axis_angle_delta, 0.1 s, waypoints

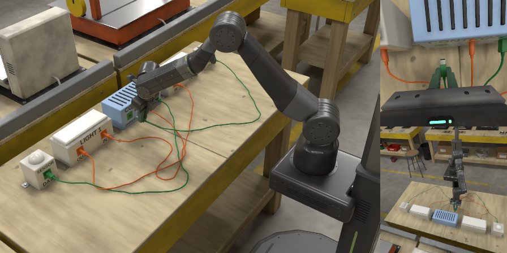R 699 185 927, 26 0 -97, 1 -100 0, 14. Base. Camera -343 1223 1987, 49 -63 -61, -80 -60 -2

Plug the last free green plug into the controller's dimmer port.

position: 3.2 -0.1 -0.5; gripper: 0.0
base: 0.0 -0.1 0.0
